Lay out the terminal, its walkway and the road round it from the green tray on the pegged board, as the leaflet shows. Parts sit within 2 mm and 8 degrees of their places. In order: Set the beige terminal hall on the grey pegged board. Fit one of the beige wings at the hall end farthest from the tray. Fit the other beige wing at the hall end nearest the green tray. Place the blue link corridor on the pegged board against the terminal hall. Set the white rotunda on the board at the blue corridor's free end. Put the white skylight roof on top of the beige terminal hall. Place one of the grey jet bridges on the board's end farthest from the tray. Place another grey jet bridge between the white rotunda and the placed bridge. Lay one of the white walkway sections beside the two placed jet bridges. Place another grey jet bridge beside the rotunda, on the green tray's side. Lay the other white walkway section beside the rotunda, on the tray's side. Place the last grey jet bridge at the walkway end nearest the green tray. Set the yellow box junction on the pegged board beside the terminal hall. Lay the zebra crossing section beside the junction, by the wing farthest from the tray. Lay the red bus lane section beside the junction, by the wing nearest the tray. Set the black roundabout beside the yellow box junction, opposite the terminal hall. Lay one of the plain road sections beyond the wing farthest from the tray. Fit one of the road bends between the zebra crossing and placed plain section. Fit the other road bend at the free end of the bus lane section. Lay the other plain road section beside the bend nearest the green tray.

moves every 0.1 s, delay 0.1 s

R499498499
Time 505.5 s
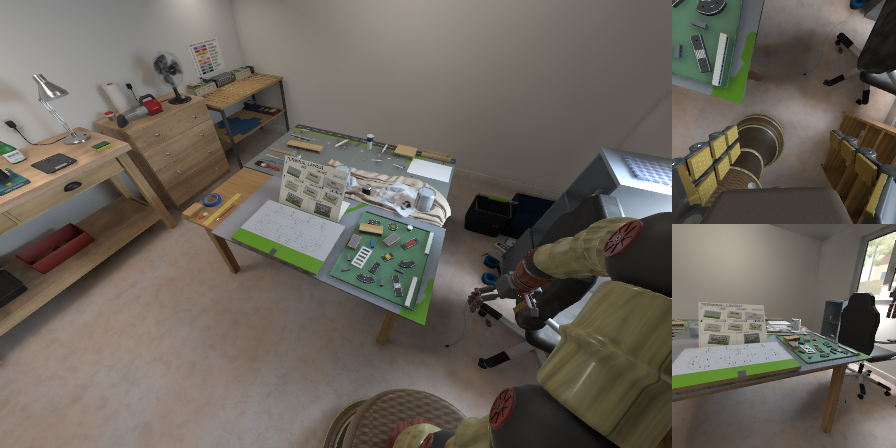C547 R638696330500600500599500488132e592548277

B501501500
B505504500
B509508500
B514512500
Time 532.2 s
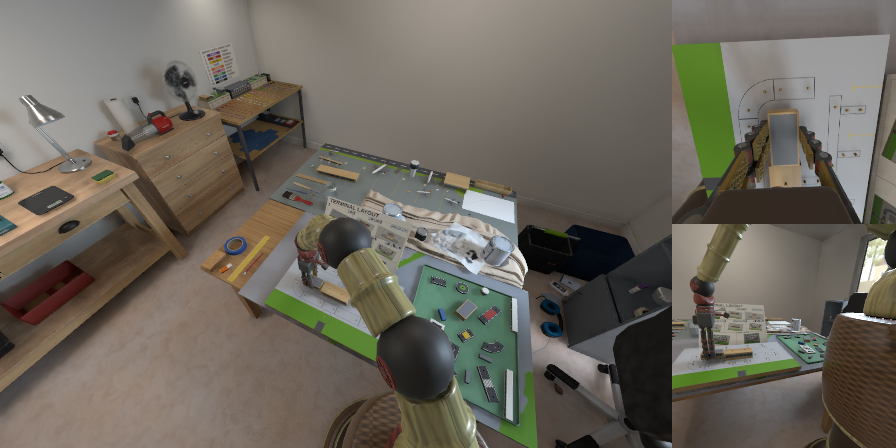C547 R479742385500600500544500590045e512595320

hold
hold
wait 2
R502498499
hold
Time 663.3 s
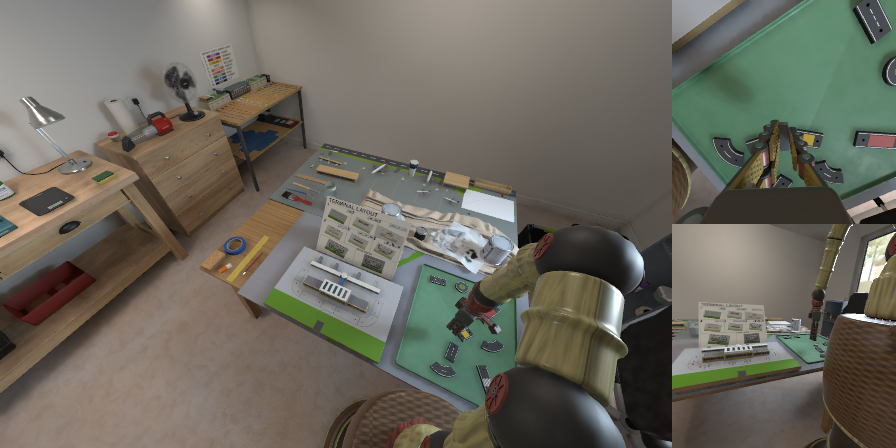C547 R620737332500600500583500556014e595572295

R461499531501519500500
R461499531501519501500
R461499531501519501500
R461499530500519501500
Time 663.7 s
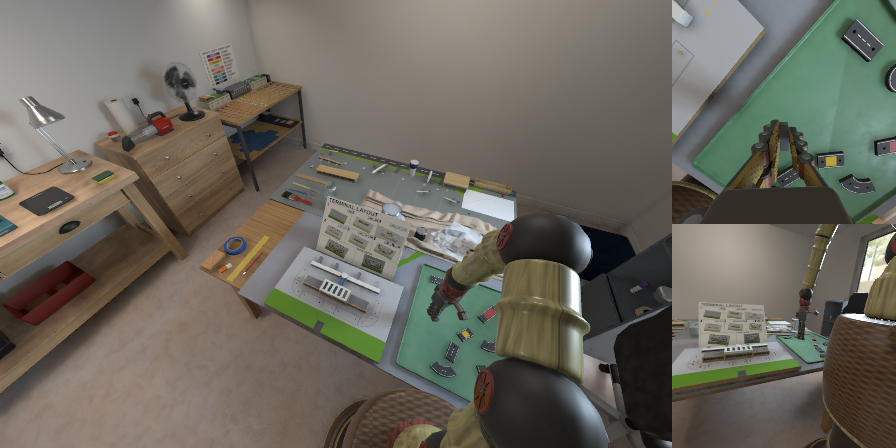C547 R603737345501600500595499531014e584573302

R461499531500519501500
R462498531501519501500
R462499531501519501500
R462499530501519501500
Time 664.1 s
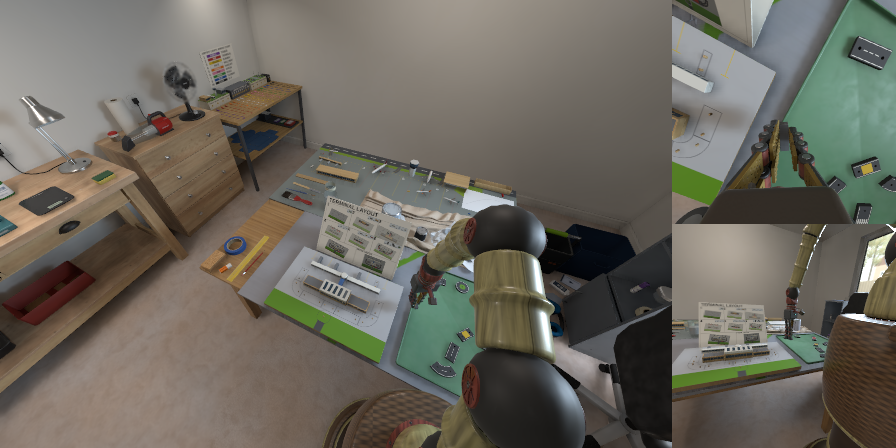C547 R587737358501600500600499504014e574575308

R462499531501519501500
R462498531501519501500
R462500531500518501500
R462501531500517500500
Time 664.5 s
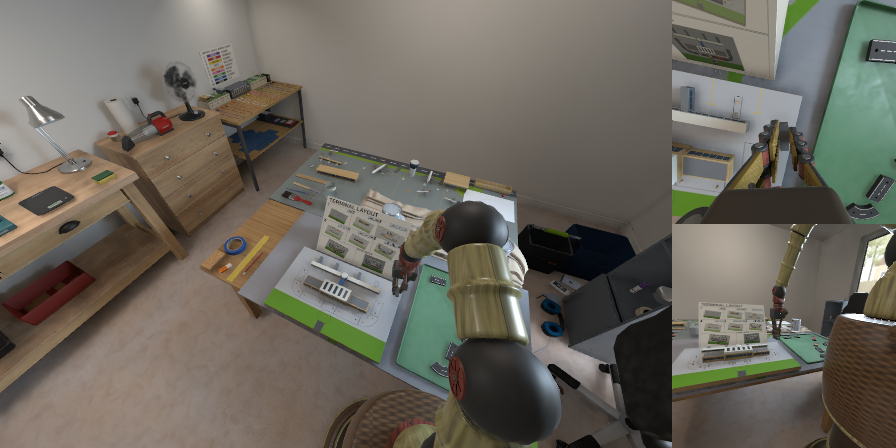C547 R571737372501600500597499476014e564579314

R465505529501513500500
R470509523501509501500
R481513514
R493514506
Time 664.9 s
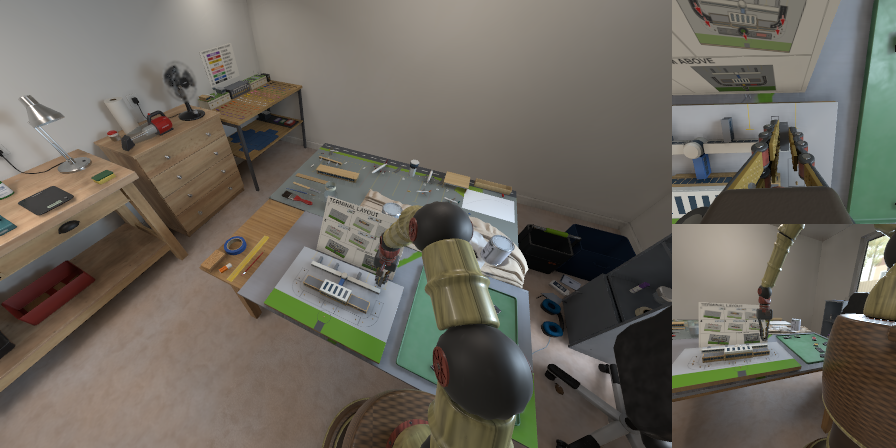C547 R556739384501600499590499457014e556585321

R499509501
R501502499
hold
hold
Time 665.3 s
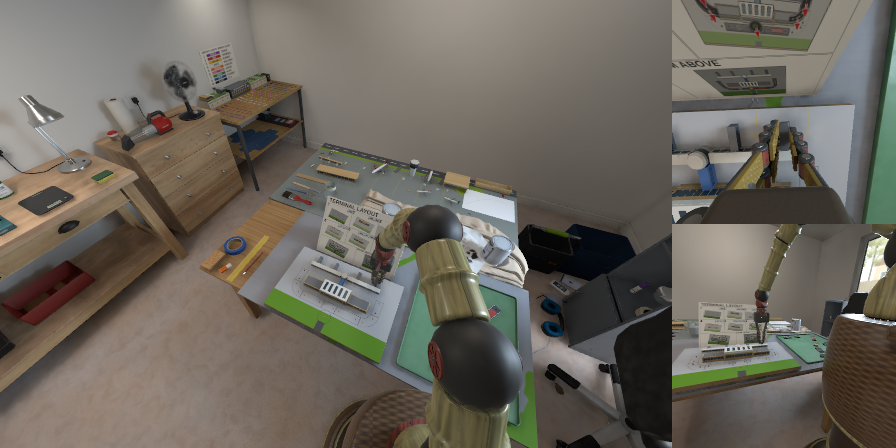C547 R554744385500600500590500456014e555589323

hold
hold
hold
R502498499
hold
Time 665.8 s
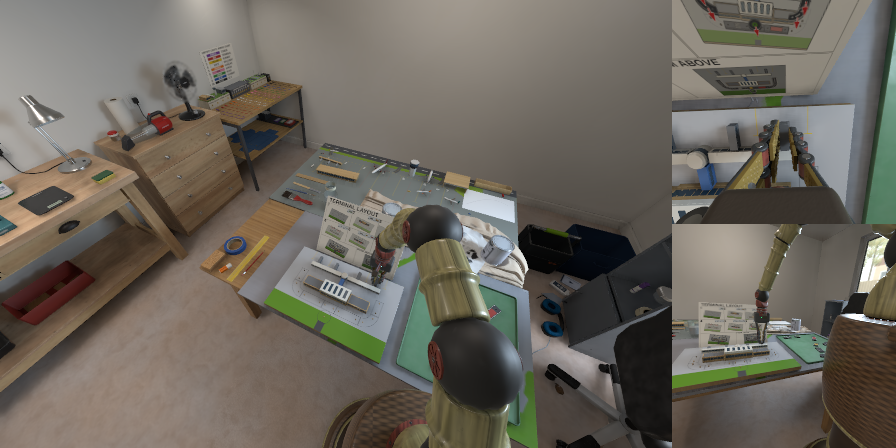C547 R554744385500600500590500456014e555589323

hold
hold
R501499498
R500500496
R500500496
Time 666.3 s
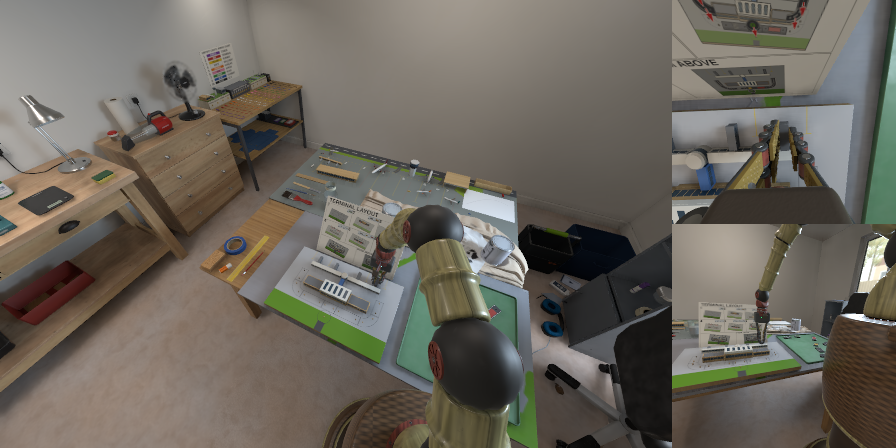C547 R554744385500600500590500456014e555589323

R500500497
R501500498
R501501499
R501501499
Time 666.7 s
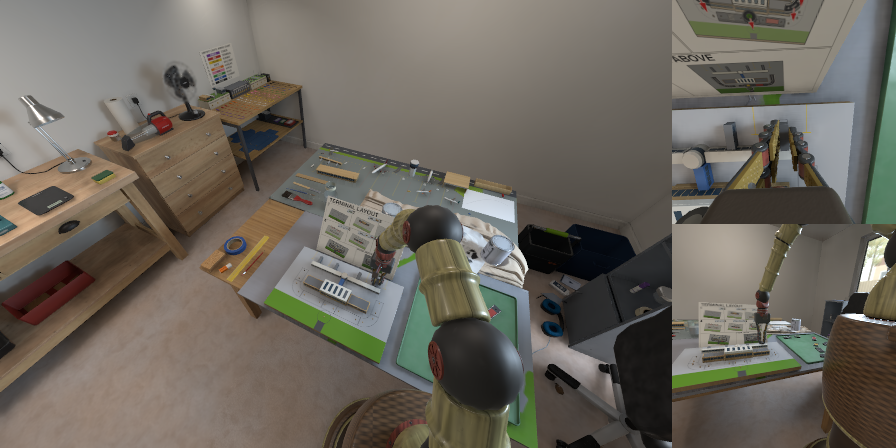C547 R554745384500600500590500456014e555589323

R501502499
R501502499
R500502499
R501503499
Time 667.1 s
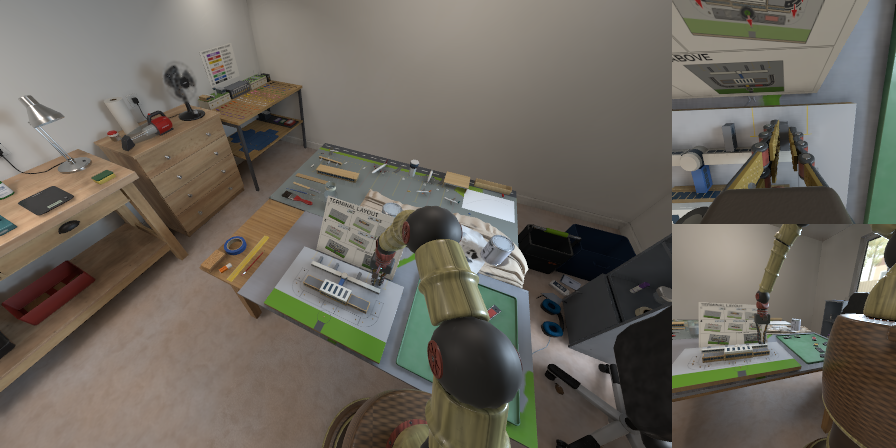C547 R554746385500600500590500456014e555590323

R501504499
R501501499
R501498499
hold
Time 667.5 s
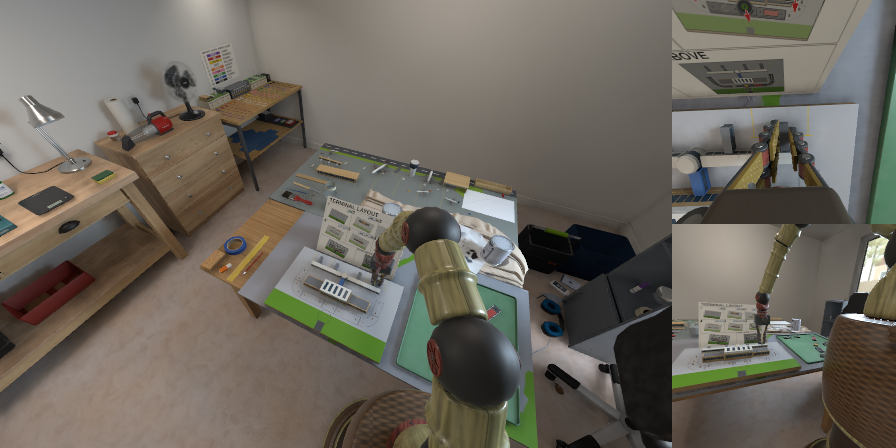C547 R554747385500600500590500456014e555591324

hold
hold
hold
hold
R501498499500500500510
R501498499500500500508
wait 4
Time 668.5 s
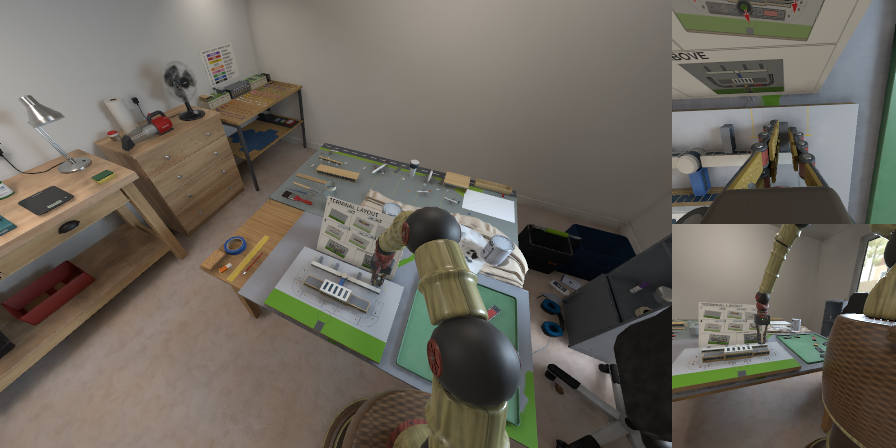C547 R554747384500600500590500456017e555591324

hold
hold
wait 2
R501487498
R503477497500500500540
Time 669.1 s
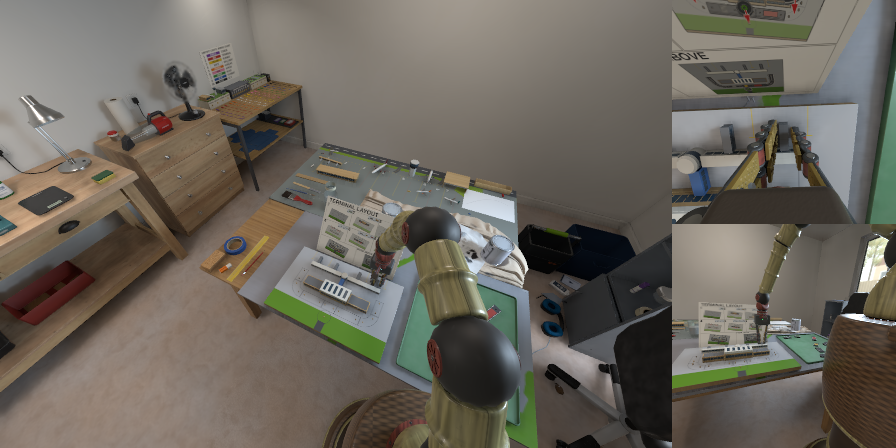C547 R554747385500600500590500456022e555591324

R513474492501498500540
R525481483500496501540
R537488475500491501540
R545493471500487500540
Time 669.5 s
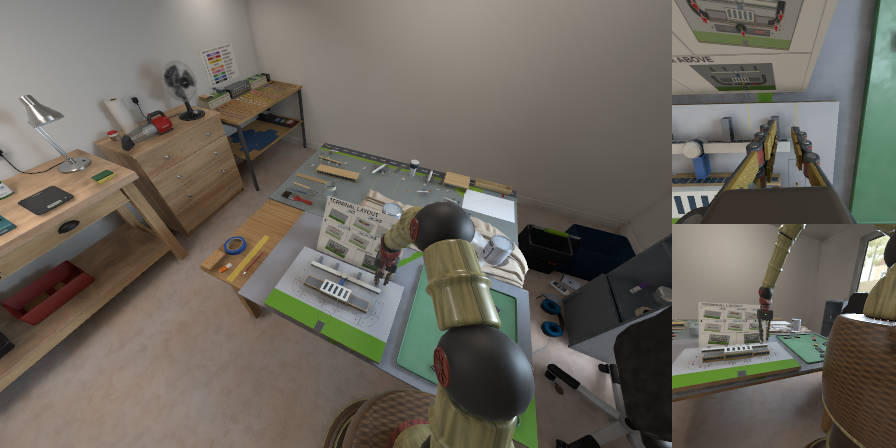C547 R559739381500600500591500459026e558583319

R548497468499485499540
R548498468499485499500
R548499467500485500500
R548499467500485500500
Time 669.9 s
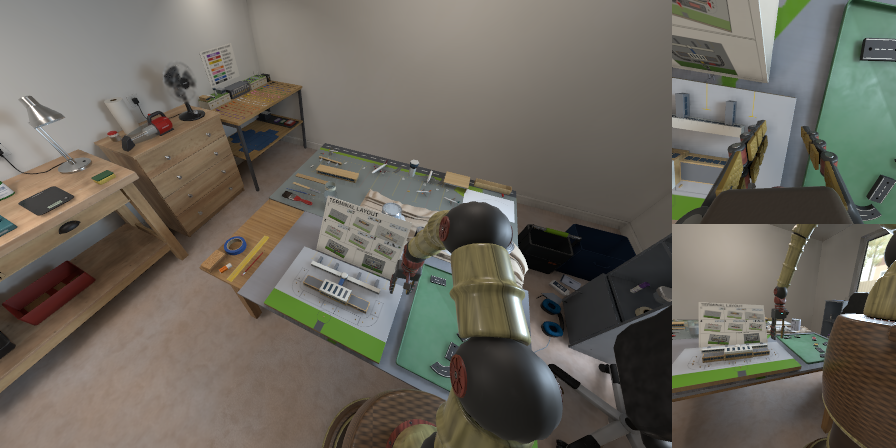C547 R578737369500600500598500478060e569578313

R548499468500485499500
R548498469500485499500
R548499467499485499500
R548499468499485499500
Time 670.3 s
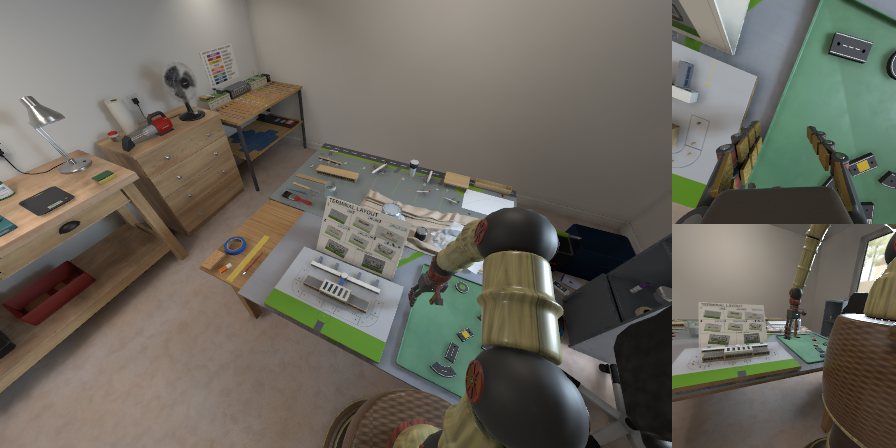C547 R598737356499600501600501500074e582576306

R548499469500486499500
R548499469500486499500
R548500468499485499500
R546502469499485499500
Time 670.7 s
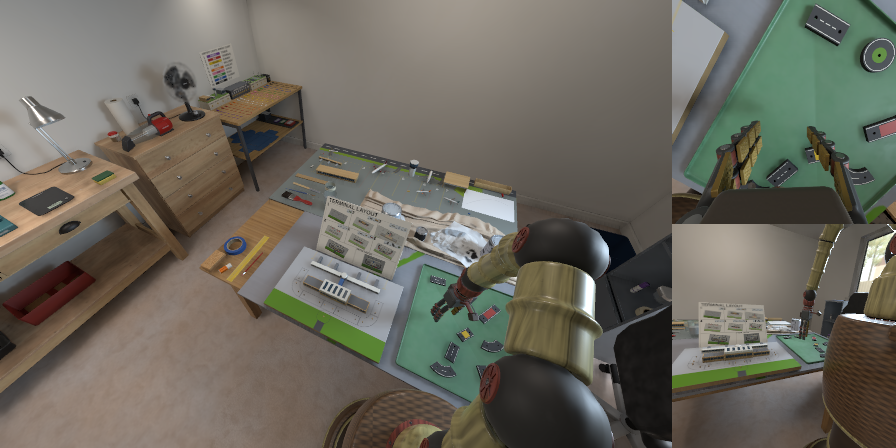C547 R619738342499600501598501522074e594575299

R541510473500488499500
R533517478500492498500
R520519486499496498500
R508516494
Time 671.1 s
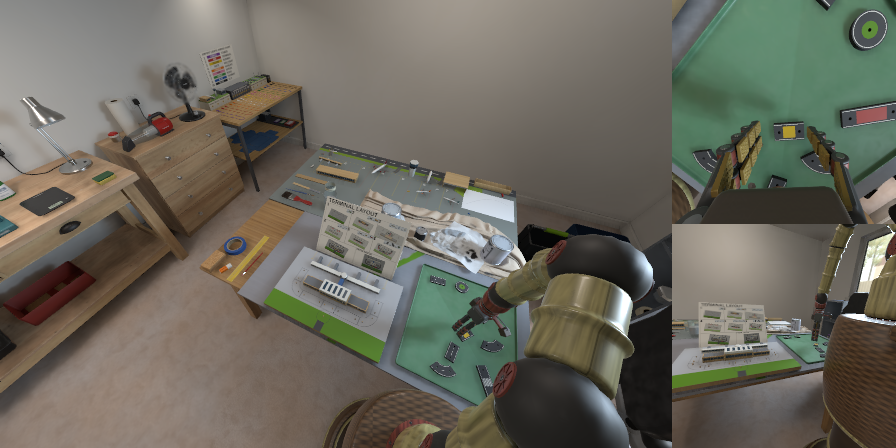C547 R636742331499600501592501539074e606579294

R501509499500500499500
hold
R499498499
hold
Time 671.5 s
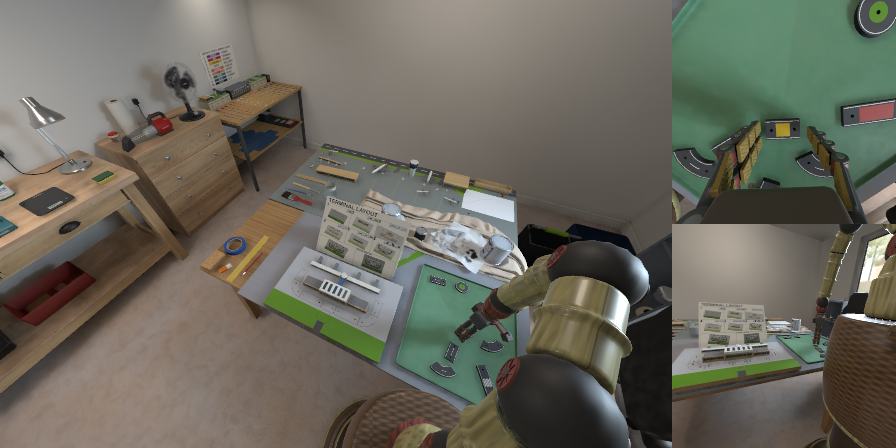C547 R638747329500600500592500540074e609583294

hold
hold
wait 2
R498498500
hold
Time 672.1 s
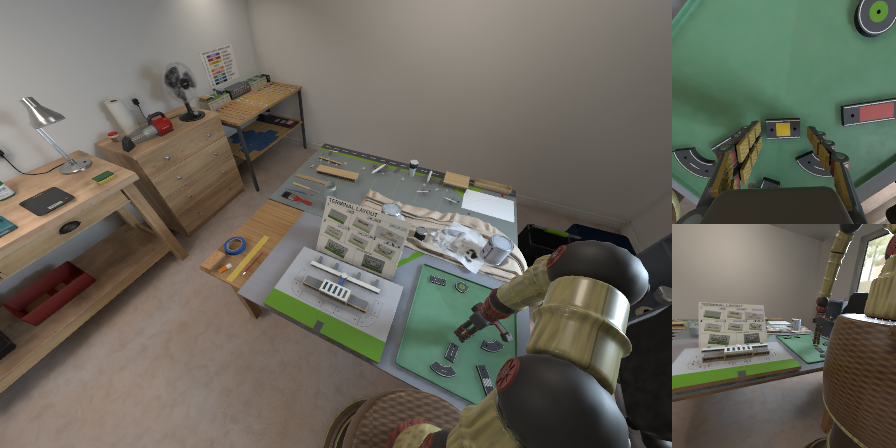C547 R638747329500600500592500540074e608583295

hold
hold
R499503499
R498507499
